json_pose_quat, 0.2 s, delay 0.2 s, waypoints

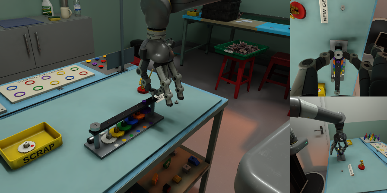R 572 -1 131, 0 0 -100, -99 -15 -1, 23, tips 0 -25 176, 30 95 176, 0 21 178, -30 94 176. Base. Camera 34 471 493, 68 -55 -49, -62 -79 3
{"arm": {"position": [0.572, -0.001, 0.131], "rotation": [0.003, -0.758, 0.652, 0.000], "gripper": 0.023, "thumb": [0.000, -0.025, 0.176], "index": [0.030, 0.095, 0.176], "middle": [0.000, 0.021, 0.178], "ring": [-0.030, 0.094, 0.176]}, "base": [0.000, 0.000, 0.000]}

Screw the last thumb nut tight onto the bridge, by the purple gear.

{"arm": {"position": [0.570, 0.000, 0.129], "rotation": [0.003, -0.755, 0.656, 0.000], "gripper": 0.009, "thumb": [0.000, -0.017, 0.173], "index": [0.030, 0.094, 0.176], "middle": [0.000, 0.010, 0.174]}}
